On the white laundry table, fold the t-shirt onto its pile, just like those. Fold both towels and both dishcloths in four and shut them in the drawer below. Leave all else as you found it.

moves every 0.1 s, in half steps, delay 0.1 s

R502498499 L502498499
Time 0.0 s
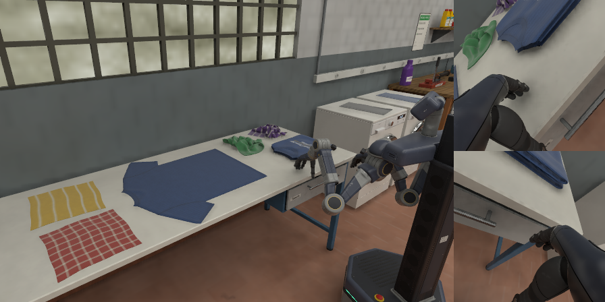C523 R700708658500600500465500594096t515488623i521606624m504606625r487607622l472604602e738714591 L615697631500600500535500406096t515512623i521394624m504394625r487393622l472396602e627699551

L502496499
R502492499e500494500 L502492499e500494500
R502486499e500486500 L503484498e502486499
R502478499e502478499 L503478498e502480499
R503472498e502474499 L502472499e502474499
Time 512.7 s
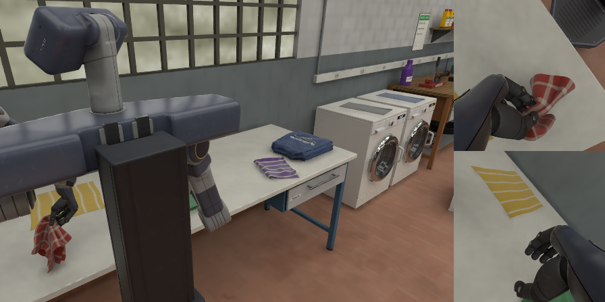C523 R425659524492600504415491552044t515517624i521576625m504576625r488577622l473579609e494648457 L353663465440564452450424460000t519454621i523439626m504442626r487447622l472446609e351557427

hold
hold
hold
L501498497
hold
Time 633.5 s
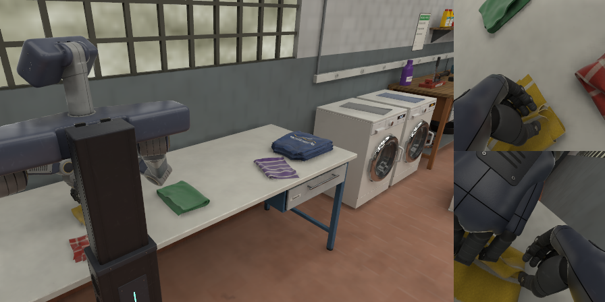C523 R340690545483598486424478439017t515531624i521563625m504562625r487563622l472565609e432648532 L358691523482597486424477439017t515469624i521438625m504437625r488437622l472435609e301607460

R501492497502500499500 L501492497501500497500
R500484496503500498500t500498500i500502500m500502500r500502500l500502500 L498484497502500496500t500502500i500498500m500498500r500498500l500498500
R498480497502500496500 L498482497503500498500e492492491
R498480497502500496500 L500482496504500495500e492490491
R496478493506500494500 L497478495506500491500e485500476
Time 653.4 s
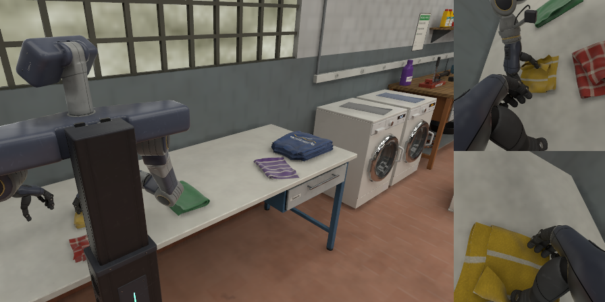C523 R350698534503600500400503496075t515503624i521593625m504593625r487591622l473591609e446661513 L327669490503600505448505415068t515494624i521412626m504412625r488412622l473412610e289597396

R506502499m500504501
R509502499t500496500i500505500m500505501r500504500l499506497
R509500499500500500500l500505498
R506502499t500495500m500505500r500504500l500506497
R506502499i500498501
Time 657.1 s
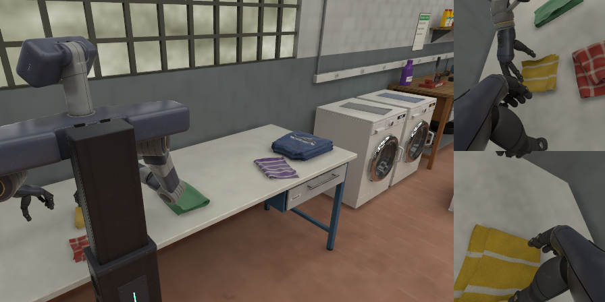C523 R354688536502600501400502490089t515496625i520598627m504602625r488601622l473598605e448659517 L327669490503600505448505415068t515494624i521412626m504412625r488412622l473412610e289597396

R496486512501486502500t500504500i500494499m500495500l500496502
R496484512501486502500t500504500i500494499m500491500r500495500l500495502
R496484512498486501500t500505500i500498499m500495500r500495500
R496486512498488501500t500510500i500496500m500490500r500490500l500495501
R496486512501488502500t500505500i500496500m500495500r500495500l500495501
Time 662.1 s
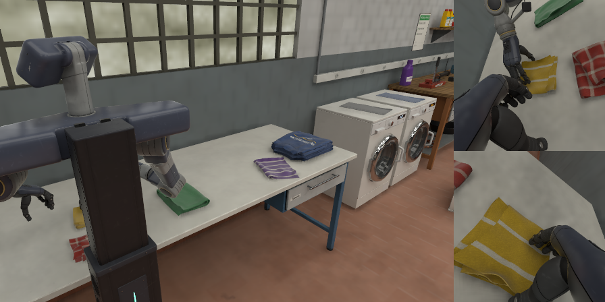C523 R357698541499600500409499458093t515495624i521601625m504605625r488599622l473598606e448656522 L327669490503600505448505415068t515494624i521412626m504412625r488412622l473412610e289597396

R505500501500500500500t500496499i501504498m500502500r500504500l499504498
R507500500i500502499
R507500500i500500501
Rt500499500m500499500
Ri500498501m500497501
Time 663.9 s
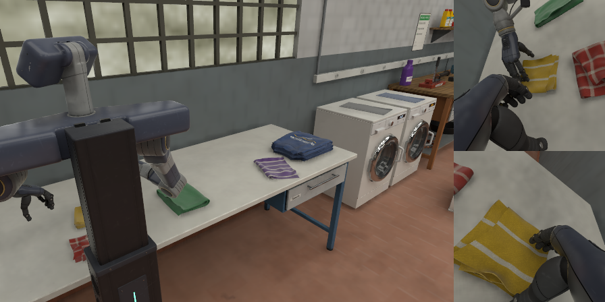C523 R358695542499600500409499458096t515490624i521604625m503602625r487604622l472603603e449656522 L327669490503600505448505415068t515494624i521412626m504412625r488412622l473412610e289597396

R502486499
R507480503498504501500t500504501i500497501m501500500r500497500l501497502
R515466510499512503500t500509502i500494501m500498500
R523456514499520503500t500507501i500494501m500495500r500496500
R527454517499524503500t500504500i500496500r500496500l500498501
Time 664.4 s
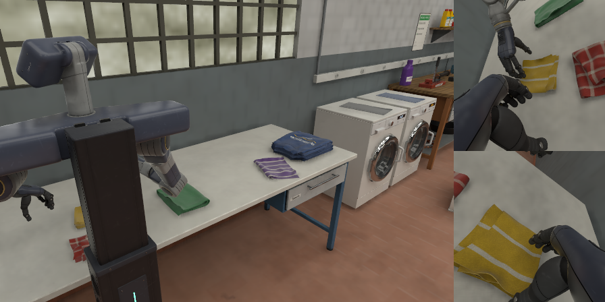C523 R359689543498600500407498462093t515494625i521600626m504603625r488601622l472600604e450656522 L326669490503600505448505415068t515494624i521412626m504412625r488412622l473412610e289597396

R527452517499524503500t500502499i500497499m500495500r500496500l500494503
R527452517499524503500t500502499i500497499m500495500r500496500e517498497
R527454517499524503500t500504500i500496500m500490500r500496500l500494502
R527454517499524503500t500505500i500494500m500495500r500496500l500496502
R523460514498520501500t500505500m500495500r500496500l500497501
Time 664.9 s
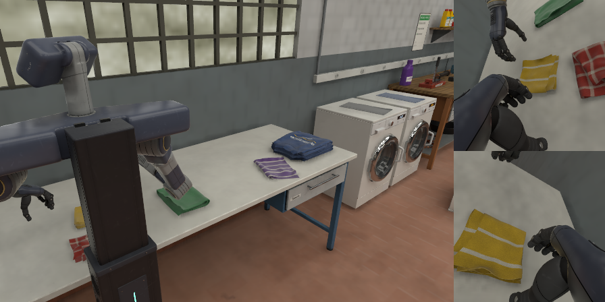C523 R366676548495600500401495485078t515500624i521593625m504594625r488595622l472593608e455657519 L327669490503600505448505415068t515494624i521412626m504412625r488412622l473412610e289597396

R513478506500510500500t500507500i500497500m500499500r500495500
Rt500501500m500498500r500499500
Rt499500500r500498500
Rt500499500
hold
R501500497t500499500i500501500m500501500r500501500l500501500
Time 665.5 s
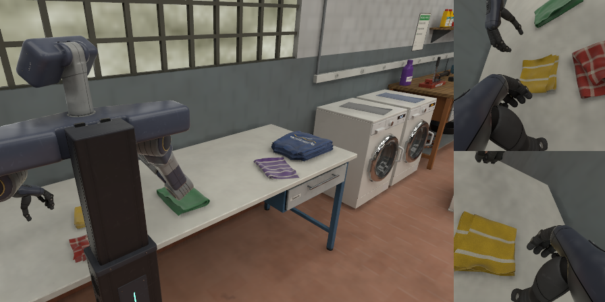C523 R369671550495600500400495494068t515505624i521588625m504589625r488589622l472590609e456657519 L327669490503600505448505415068t515494624i521412626m504412625r488412622l473412610e289597396

R490516487500504500500r500501500
R476534472499510498500t500498500i500502500m500502500r500502500l500502499
R468542463501514497500t500498500
R469544460501516497500t500497500i500502500m500502500r500502500l500502499
R470544462500516500500i500502500
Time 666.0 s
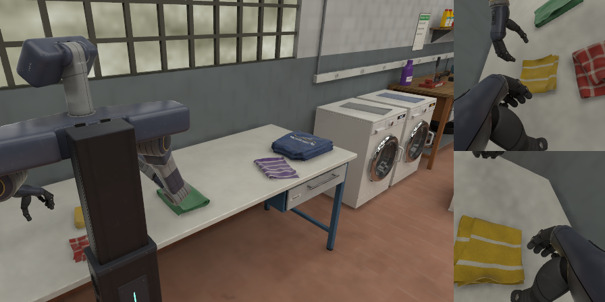C523 R363679544496600500400496502072t515504624i521590625m504591625r488591622l473590609e453660514 L327669490503600505448505415068t515494624i521412626m504412625r488412622l473412610e289597396

R470544462500514500500t500497500i500503500m500502500r500502500l499505498
R470544462501514497500m500502500
R469542465501514497500
R480532475502510499500
R493522488
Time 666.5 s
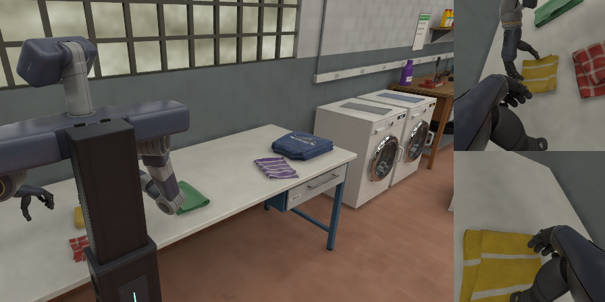C523 R355691534498600500401498515078t515500624i521593625m504593625r488593622l473591608e449664504 L327669490503600505448505415068t515494624i521412626m504412625r488412622l473412610e289597396

R499516498
R502514499
R501512497e504500500
R499514498
R500514500
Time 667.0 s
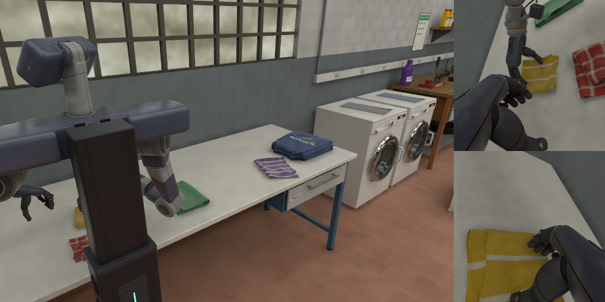C523 R354696533498600501401498516078t515500624i521593625m504593625r488593622l473591608e449665501 L327669490503600505448505415068t515494624i521412626m504412625r488412622l473412610e289597396

R501514497
R501508497
hold
R502502499
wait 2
R512502504498498501500t501501500
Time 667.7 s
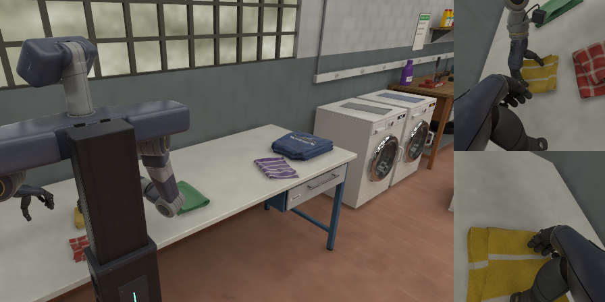C523 R353698533499600501401498516078t514500624i521593625m504593625r488593622l473591608e449665501 L327669490503600505448505415068t515494624i521412626m504412625r488412622l473412610e289597396

R526502512498496501500
R532502518501494502500
R533502520501494502500m499500500
R532502518500494500500
R532502518500494500500
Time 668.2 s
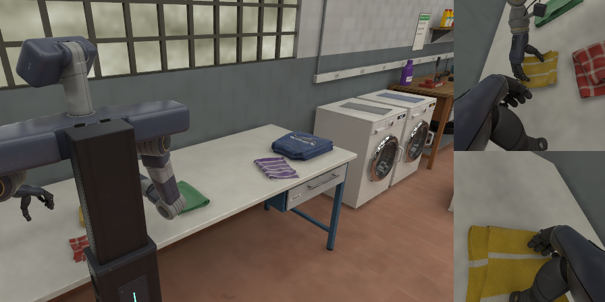C523 R359698536498600501401498513077t516501624i521593625m504594625r488593622l473591608e451665498 L327669490503600505448505415068t515494624i521412626m504412625r488412622l473412610e289597396

R533502520500494500500t499499500
R535502519500494500500m501500500
R535502516501494502500
R536502513499494503500
R538502512500494500500t498499500
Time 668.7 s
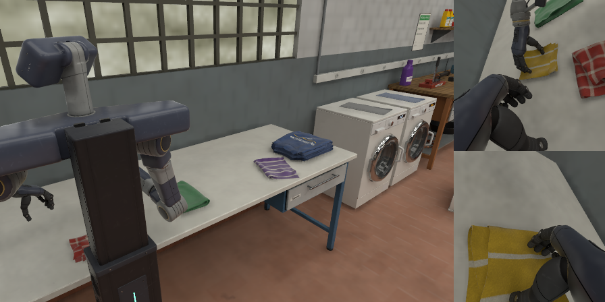C523 R367698541498600501400498507078t516501624i521593625m504594625r488593622l473592608e452666495 L327669490503600505448505415068t515494624i521412626m504412625r488412622l473412610e289597396

R538502512500494500500
R538502512500494500500
R538502512500494500500t499499500e508500493
R538502512500494500500e509500495
R540502511500494500500e506500494
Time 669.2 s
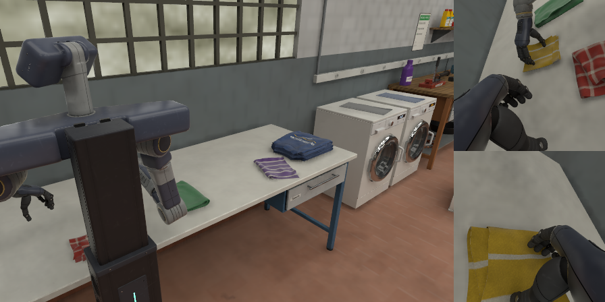C523 R376698544498600501400498502078t514501624i521593625m504594625r488593622l473592608e453666491 L327669490503600505448505415068t515494624i521412626m504412625r488412622l473412610e289597396

R538502505498494501500t500499500
R535502500m499500500
R534502498501496502500
R536502497
R535502495500496500500t501498500
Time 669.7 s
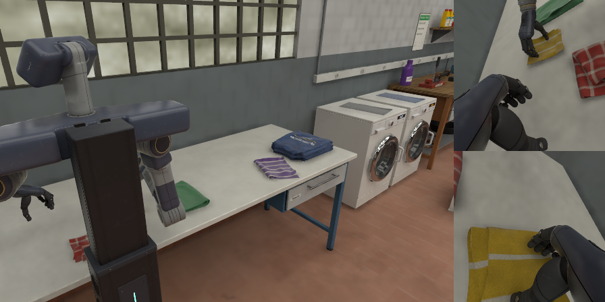C523 R386698545498600501400498497078t514501625i521593625m504594625r488593622l473592608e452667487 L327669490503600505448505415068t515494624i521412626m504412625r488412622l473412610e288597396

R536502497
R536502497498496501500
R536502494498496501500t501499500m501500500
R536502490
R532502483500498500500t502499500
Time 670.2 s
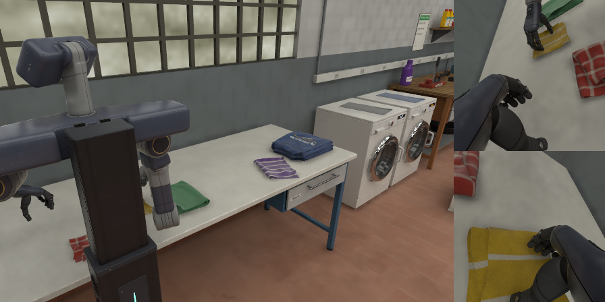C523 R394698544498600500400498494079t514500625i521593625m504594625r488593622l473592608e448667481 L327669490503600505448505415068t515494624i521412626m504412625r488412622l473412610e288597396

R531502479
R531502479t502500500
R531502479
R530502477500498500500
R532502476t501500499
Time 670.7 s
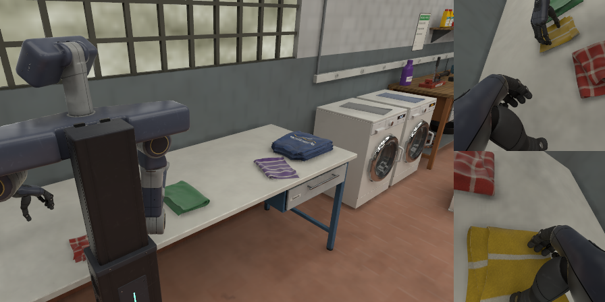C523 R402698539498600500400498493078t515500625i521593625m504594625r488593622l473592608e437666472 L327669490503600505448505415068t515494624i521412626m504412625r488412622l473412610e289597396

R531502479
R522502486
R510502494
hold
Rt501500501
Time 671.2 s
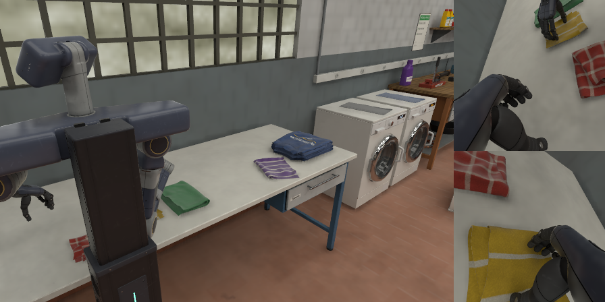C523 R408698535498600501400498492078t515500624i521593625m504594625r488593622l473592608e430665468 L327669490503600505448505415068t515494624i521412626m504412625r488412622l473412610e289597396

Rm499499500
R504498500
R504492500
R503488501
R502486499m501500500
R502486499t499500500
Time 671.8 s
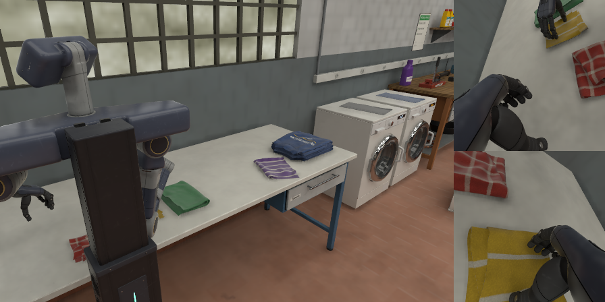C523 R408696535498600500400498492078t516500624i521593625m503593625r488593622l473592608e431665468 L327669490503600505448505415068t515494624i521412626m504412625r488412622l473412610e288597396

R502486499 Lt500503500i500498500m500497500r500497500l499495498
R505478504498506501500 L499496498500488500500
R511468510499514503500e522504510 L497492495500474500500i500497500l499495498
R516462514502520503500 L495490491503470501500t500503500i500496500m500497500r500497500l499494498
R514460515502520503500 L497488490503468501500t500503500l499494498
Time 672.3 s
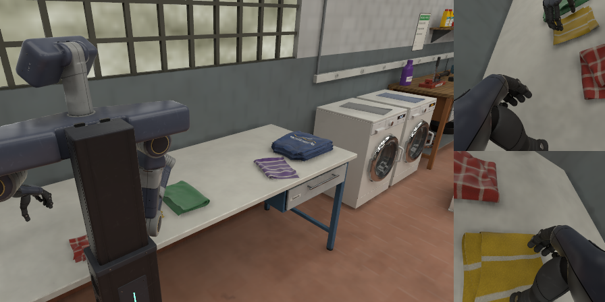C523 R409690536497600501400497499078t515500624i521593625m504593625r488593622l473592608e434666470 L326668489502600505459505409073t515497624i521409626m504409625r487409622l473411609e289594395

R513460513499520503500 L498490492502468499500t500505500i500496500m500495500r500495500l499493497
R513462513499520503500 L496490493502468499500t500503500m500497500r500497500
R511462514499520503500 L494490494500468500500t500505500i500496500m500495500r500495500l500496498
R513462513501520502500 L494490494500468500500t500503500
R513462513501520502500 L496488493503468501500t500505500i500495500m500495500r500495500l499494497
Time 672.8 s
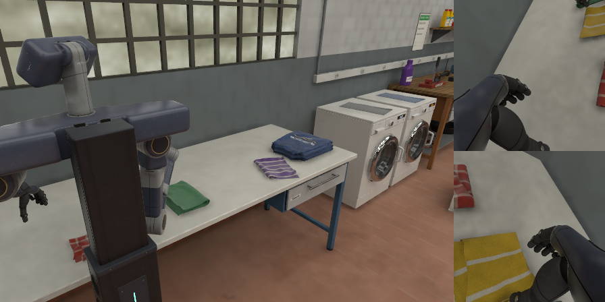C523 R412679541495600501402495519078t515500624i521593625m504593625r488593622l473592608e438667473 L324665488501600507488507401086t515504624i521403626m504403625r487402622l473405607e291595389

R514462515501520502500 L495488491503468501500t500503500i500497500e515544482
R513462513500520504500 L493490492500466500500t500504499i500496499m500495500r500495500l499494497e511542491
R513462513500520504500 L494490494500466500500l499494497e510544497
R514462515501520502500 L494490494501468502500t500504499i500496499m500495500r500495500l500494497
R513462513501518502500 L496490493501470502500i500497499l500495497
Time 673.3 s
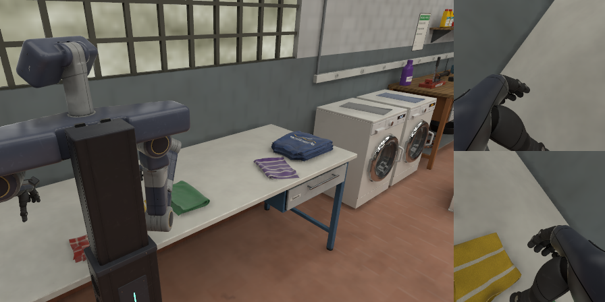C523 R415668545493600503408492537078t515500624i521593625m504593625r488593622l473592608e443667478 L321662486498600508520509402096t515509624i521397625m504396625r487396622l472399604e294608384

R510474508501512502500 L500494496500480500500
L502498499500492500500
L502498499
hold
hold
hold
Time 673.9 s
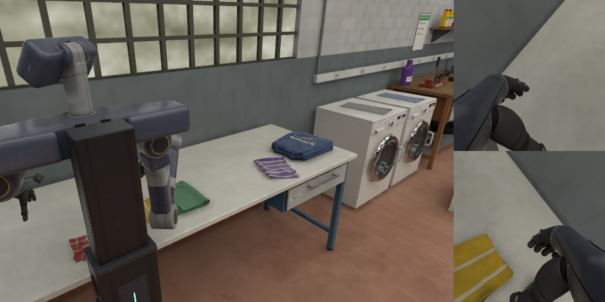C523 R416664546492600504411491544078t515500624i521593625m504593625r488593622l473592608e447667481 L321661485497600508532509406096t515512623i521394624m504394625r487393622l473398603e296613385

hold
B498496500
B494491500
R504500500 B491486500
B488481500
B484475500
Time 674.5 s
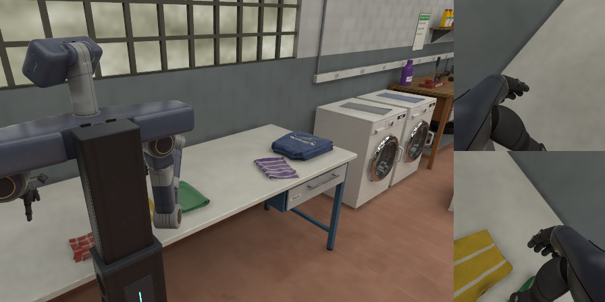C523 R421664547493600504410491544078t515500624i521593625m504593625r488593622l473592608e451667482 L326661486497600508532509406096t515512623i521394624m504394625r487393622l473398603e300613385

B481471500
B479467500
B477463500
B474459500
B472455500
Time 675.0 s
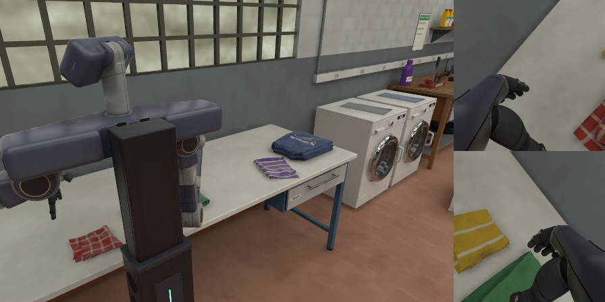C523 R443664549493600504410491544078t515500624i521593625m504593625r488593622l473592608e470667484 L347661488497600508532509406096t515512623i521394624m504394625r487393622l473398603e320613388

B469451500
B467448501
B466446501
B465444500
B463442500
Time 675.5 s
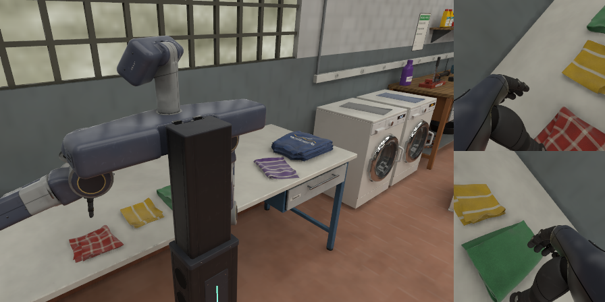C523 R476664553492600504410491544078t515500624i521593625m504593625r488593622l473592608e503667487 L381661492497600508532509406096t515512623i521394624m504394625r487393622l473398603e352613391

B462441500
B462440500
B462439500
B462439500
B462440500
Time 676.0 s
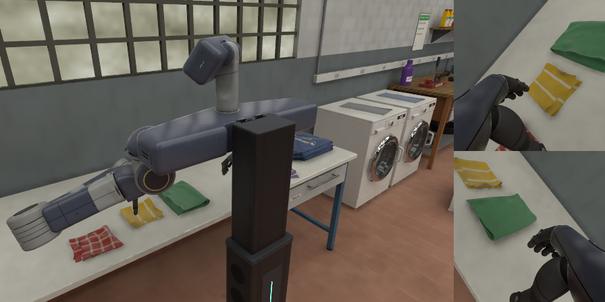C523 R515664557492600504410491544078t515500624i521593625m504593625r488593622l473592608e541667492 L420661496497600508532509406096t515512623i521394624m504394625r487393622l473398603e391613395

B462441500
B463442501
B464444501
B466446500
B468448500
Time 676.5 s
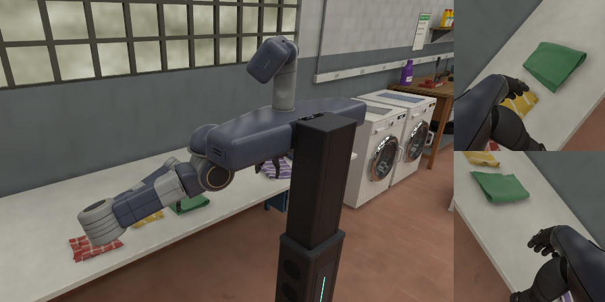C523 R553664562492600504410491543078t515500624i521593625m504593625r488593622l473592608e580667496 L458661500497600508532509406096t515512623i521394624m504394625r487393622l473398603e429613399

B469451500
B471454500
B474458500
B476462500
B478466500
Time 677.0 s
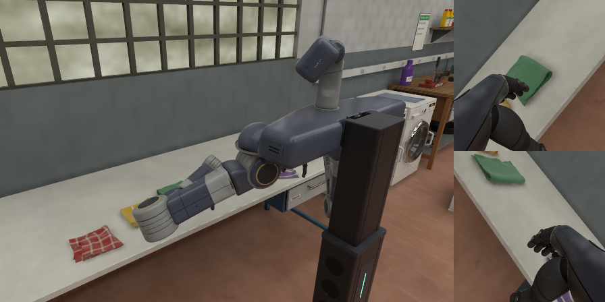C523 R583664565492600504410491543078t515500624i521593625m504593625r488593622l473592608e611667500 L488661504497600508532509406096t515512623i521394624m504394625r487393622l473398603e460613403

B481471500
B485476500
B488480500
B491485500
B494490500
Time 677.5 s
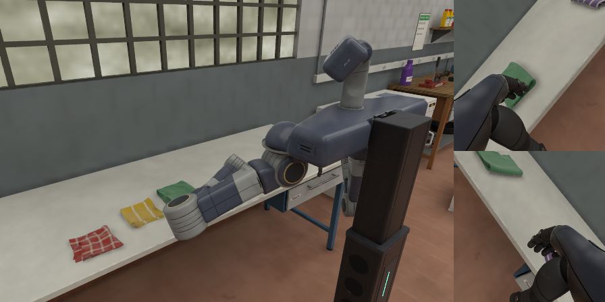C523 R600664567492600504410491543078t515500624i521593625m504593625r488593622l473592608e629667502 L505661506497600508532509406096t515512623i521394624m504394625r487393622l473398603e478613405

B497495500
hold
hold
hold
hold
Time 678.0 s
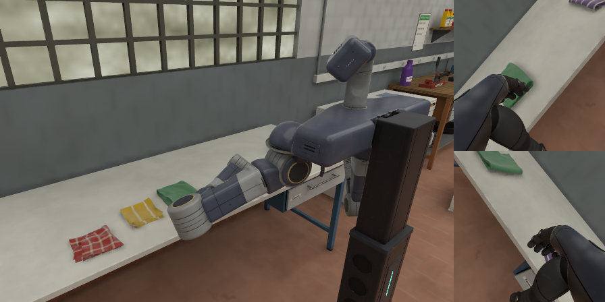C523 R602664567493600504410491543078t515500624i521593625m504593625r488593622l473592608e632667502 L506661506497600508532509406096t515512623i521394624m504394625r487393622l473398603e482613406

hold
hold
hold
hold
R464500503501496502500 L477506516500494500500
R428500509502494503500 L454512533503488501500
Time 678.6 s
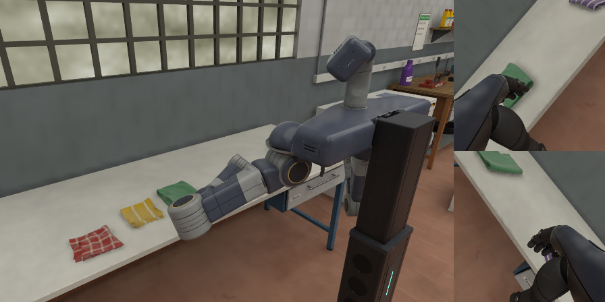C523 R602664567492600504410491543078t515500624i521593625m504593625r488593622l473592608e632667502 L507661506497600508532509406096t515512623i521394624m504394625r487393622l473398603e482613406

R416500512501494506500 L445514540503484501500
R415498510501494506500 L444514539501484502500
R415498510503492505500 L447514537501486502500e491510531
R415498510504492507500 L447514537504486502500e492506533
R417500510502494508500 L446514538504484502500
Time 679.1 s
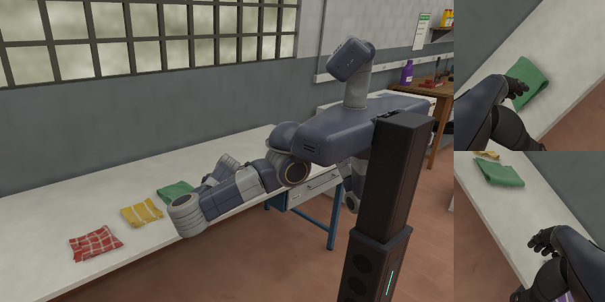C523 R579664570489599505408488537078t515500624i521593625m504593625r488593622l473592608e638667511 L492665516495600509544510411096t515512623i521394624m504394625r487393622l473398603e480617413

R416500512502494508500 L446514538504484502500
R415498510502494508500 L447512539504486502500
R415498510501494506500 L448512538503486501500
R415498510501492506500 L446512538503484501500e494506541
R422498510504494507500 L451512535502486503500e494504541
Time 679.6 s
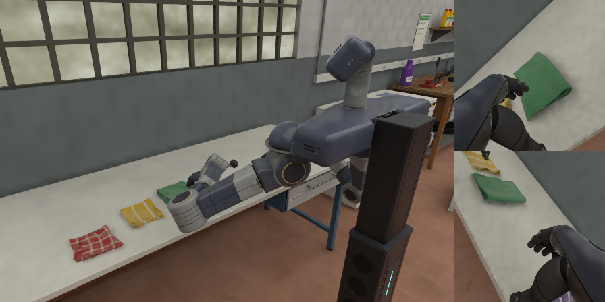C523 R555664573483598505406483531078t515500624i521593625m504593625r488593622l473592608e639663527 L476669527493599510557513418096t515512623i521394624m504394625r487393622l473398603e478621423

R452498506503496505500 L470506520502492503500
L493502504
hold
hold
L502498499500500500500
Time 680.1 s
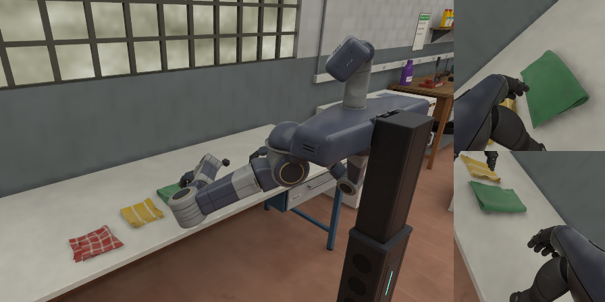C523 R544664575480598506406480527078t515500624i521593625m504593625r488593622l473592608e637660535 L469671532491599511562514423096t515512623i521394624m504394625r487393622l473398603e478621428

hold
R501502502
hold
R502500499
hold
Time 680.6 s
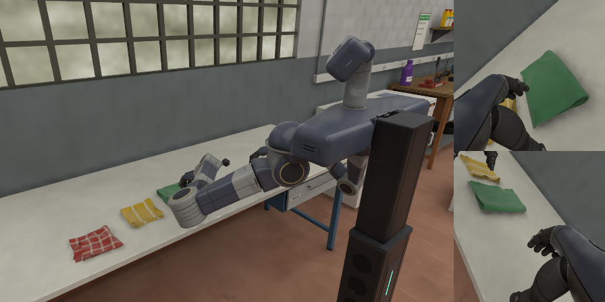C523 R544664575480598506406479527078t515500624i521593625m504593625r488593622l473592608e637660535 L469671532491599511562514423096t515512623i521394624m504394625r487393622l473398603e478621428

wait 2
L501500502 B499501500
R502498499 L503500505 B499502500
L505498509 B498504500
L505498511 B496505500
L506498513 B495507500
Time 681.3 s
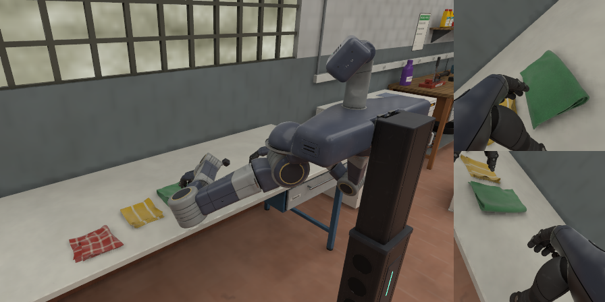C523 R544664574480598506406479527078t515500624i521593625m504593625r488593622l473592608e636660534 L469671533491599511562514423096t515512623i521394624m504394625r487393622l473398603e477621428

L507498515 B494508500
L507498519 B494509500
L508500521 B493510500
L510498524 B492511500
L508498525 B492512500
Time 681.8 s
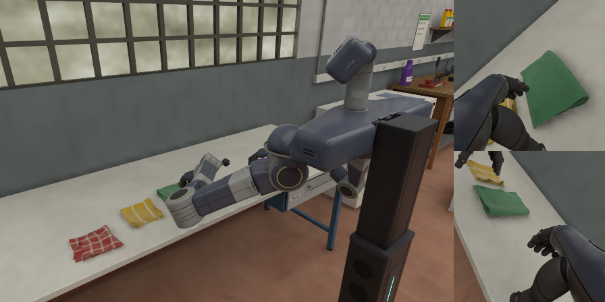C523 R542664569480598506406479527078t515500624i521593625m504593625r488593622l473592608e635660529 L469672533491599511562514423096t515512623i521394624m504394625r487393622l473398603e475622428

L508498525e497492534 B492512500
L508500528 B491512500
L509498530 B490513500
L510498529 B491513499
L509498527 B491513499
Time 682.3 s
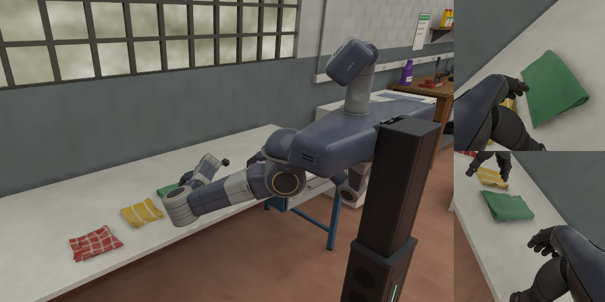C523 R540664561480598506406479527078t515500624i521593625m504593625r488593622l473592608e633660521 L469672533492599511562514423096t515512623i521394624m504394625r487393622l473398603e473621429

L509498527 B491513500
L508498525 B492512500
L507498524 B492511500
L507498524 B492510500
L510498520 B493510500
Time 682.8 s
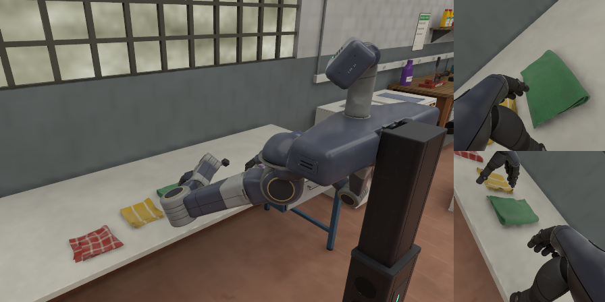C523 R538664553480598506406479527078t515500624i521593625m504593625r488593622l473592608e630660513 L469672532492599511562514423096t515512623i521394624m504394625r487393622l473398603e472621429

L508498516 B494509500
L505498516 B495507500
L503498512 B496505500
L506498510 B497504500
B498503500
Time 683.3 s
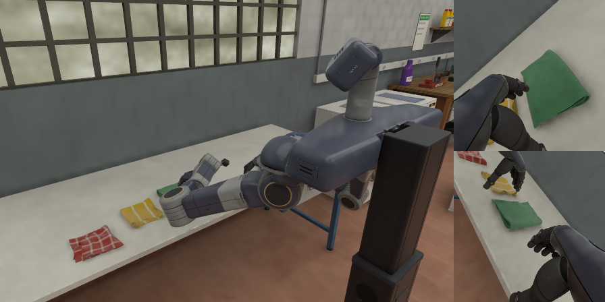C523 R536664547480598506406479527078t515500624i521593625m504593625r488593622l473592608e629660507 L469671532492599511562514423096t515512623i521394624m504394625r487393622l473398603e472621429

L503498501
hold
hold
hold
hold
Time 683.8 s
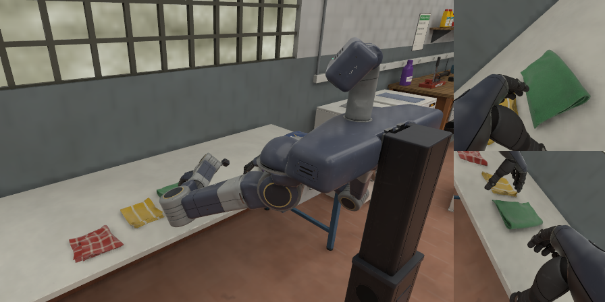C523 R536664547480598506406479527078t515500624i521593625m504593625r488593622l473592608e629660506 L469671532491599511562514423096t515512623i521394624m504394625r487393622l473398603e471621428

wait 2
R502498499
Re497504511 L502498499e499504503
Re499510517 L502496499e497508502
Re496514521 Le495512503
R501496497e496516524 Le495514503
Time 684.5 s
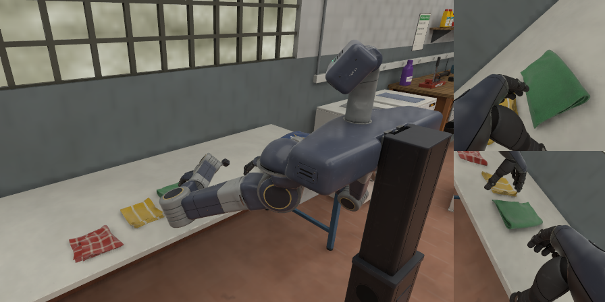C523 R536664547480598506406479527078t515500624i521593625m504593625r488593622l473592608e629661508 L469671532491599511562514423096t515512623i521394624m504394625r487393622l473398603e471622429

Re495516526 Le495516503
Re494518529 Le495516503
R502498499e495520531 Le495518503
Re494520532 Le496520505
Re492518533 Le496520505
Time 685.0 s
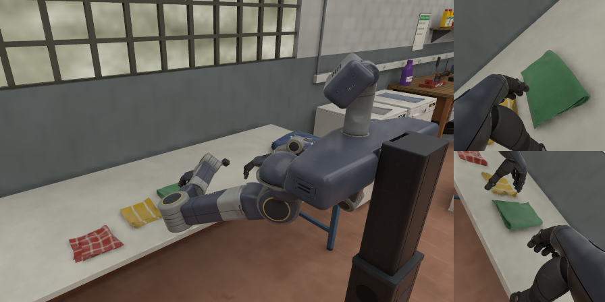C523 R536664547480598506406479527078t515500624i521593625m504593625r488593622l473592608e628667515 L469671532491599511562514423096t515512623i521394624m504394625r487393622l473398603e470626429

Re491518531 Le496520505
Re491518531 Le496520505
Re491518531 Le496520505
Re491516531 Le497520507
Re491514527 Le497518507
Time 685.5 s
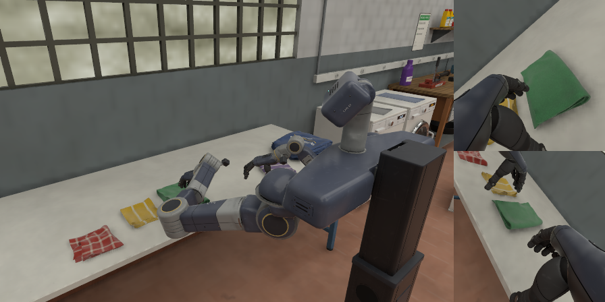C523 R536664547480598506406479527078t515500624i521593625m504593625r488593622l473592608e626672523 L469671532491599511562514423096t515512623i521394624m504394625r487393622l473398603e468632430

R501500497e490512522 L502500499e499516505
Re493510519 Le499514505
R502500499e495508515 Le499512503
Re495506510 Le499508503
hold
